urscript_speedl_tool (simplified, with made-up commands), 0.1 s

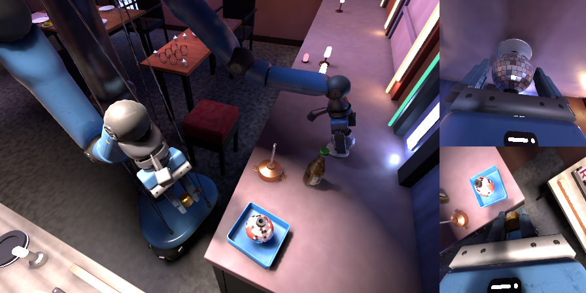R -100 450 238, 36 90 -25, -72 10 -69, 29. L 421 600 545, 35 92 -16, 42 0 91, 94. Base. Camera 659, -4 74 67, 100 5 0

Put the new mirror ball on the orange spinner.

right: speedl(in_tool([0.000, 0.000, 0.000, 0.00, 0.00, 0.00]), a=5)
right: rq_move(255)
left: speedl(in_tool([0.003, 0.002, 0.006, 0.00, 0.00, 0.00]), a=5)
left: rq_move(19)
set_base([0.000, 0.000, 0.00])
